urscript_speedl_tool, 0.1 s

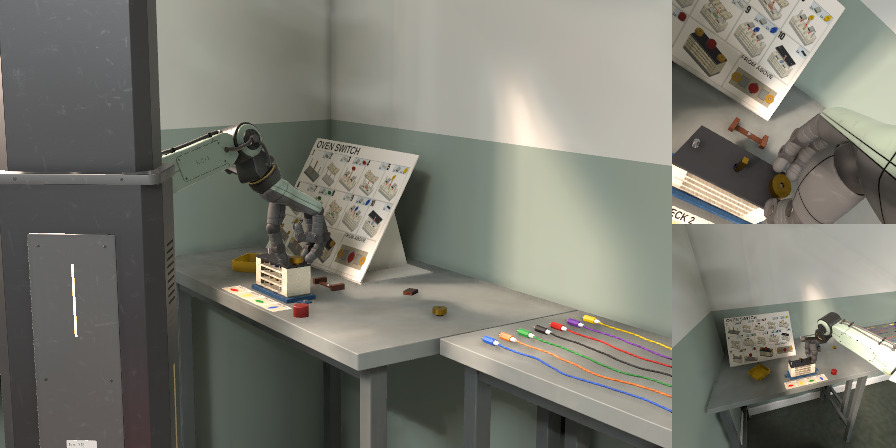R -83 452 2058, -1 100 0, 90 1 44, 32, tips 19 31 148, 30 82 150, 8 82 150, -14 48 79. Base. Camera 545, 0 19 98, 100 0 0

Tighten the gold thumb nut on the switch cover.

speedl(in_tool([0.000, -0.001, 0.003, -0.01, -0.04, -0.96]), a=5)
rq_move(185)
set_thumb([0.000, 0.000, 0.000])
set_index([0.000, 0.000, 0.000])
set_middle([0.000, 0.000, 0.000])
set_ring([0.000, 0.000, 0.000])
set_base([0.000, 0.000, 0.00])
